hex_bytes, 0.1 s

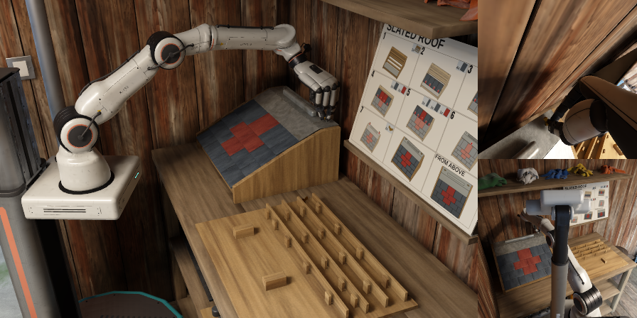R 265 687 1628, 8 100 -5, 75 -9 -65, 0, tips 23 57 176, 24 75 178, 9 64 89, -14 61 79, -31 59 72. Base. Camera 928, -2 46 89, 100 4 0

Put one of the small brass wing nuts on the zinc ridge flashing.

8027FE812800800800FFF800800800800800800800800800800800800800800800800800800
